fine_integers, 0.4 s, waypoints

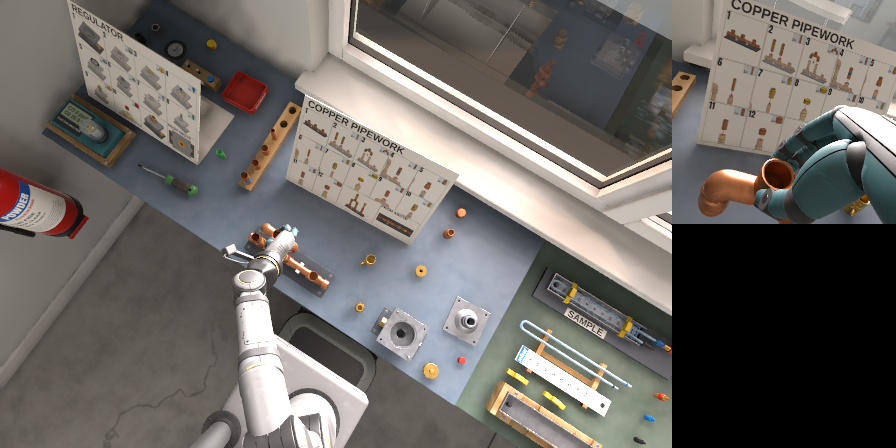R 384 292 218, 15 39 -91, 94 -35 0, 21, tips 12 22 104, 18 56 106, 4 56 105. Base. Camera 315 102 1176, 17 9 -98, 53 -85 2
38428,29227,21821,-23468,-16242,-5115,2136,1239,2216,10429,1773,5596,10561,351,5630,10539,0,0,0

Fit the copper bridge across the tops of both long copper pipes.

36427,30897,22335,-23175,-16449,-5078,645,1295,2948,10245,1741,5046,10435,365,5333,10440,-5,-3,1
